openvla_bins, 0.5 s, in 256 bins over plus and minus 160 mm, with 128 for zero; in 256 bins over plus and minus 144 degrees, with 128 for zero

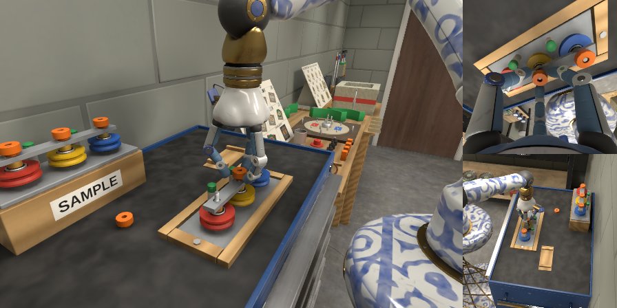R 15 29 474, -1 91 41, 100 -1 6, 32, tips 0 -25 147, 21 12 147, -21 12 147. Base. Camera 295, 1 -91 -41

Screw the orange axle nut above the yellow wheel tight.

128 128 128 128 154 139 14 128 132 127 125 126 128 131 127 127 128 128 128
